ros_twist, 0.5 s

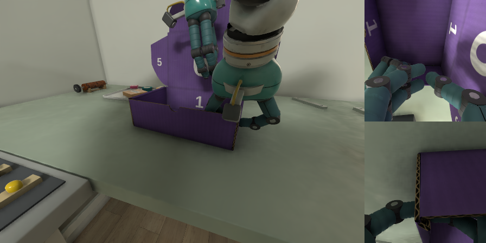R 459 -29 827, 47 -10 -88, 21 98 1, 5, tips 0 -12 125, 12 10 127, -12 10 127. L 514 32 929, 0 -25 -97, 98 -21 5, 0, tips 0 9 145, 12 -8 147, -12 -8 147. Base. Head 13 25. Camera 185 21 954, 88 20 -42, 23 -97 0

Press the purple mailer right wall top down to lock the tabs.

right_twist: {linear: {x: 0.000, y: 0.001, z: 0.001}, angular: {x: 0.00, y: 0.00, z: 0.00}}
right_gripper: {position: 0.002}
right_thumb: {thumb_x: 0.000, thumb_y: -0.018, thumb_z: 0.013}
right_index: {index_x: 0.000, index_y: 0.015, index_z: 0.008}
right_middle: {middle_x: 0.000, middle_y: 0.016, middle_z: 0.009}
left_twist: {linear: {x: -0.019, y: -0.126, z: -0.052}, angular: {x: 0.19, y: -0.04, z: 0.01}}
left_gripper: {position: 0.001}
left_thumb: {thumb_x: 0.000, thumb_y: 0.000, thumb_z: 0.000}
left_index: {index_x: 0.000, index_y: 0.000, index_z: 0.000}
left_middle: {middle_x: 0.000, middle_y: 0.000, middle_z: 0.000}
cmd_vel: {linear: {x: 0.000, y: 0.000}, angular: {z: 0.000}}
head: {pan: 0.00, tilt: 0.00}
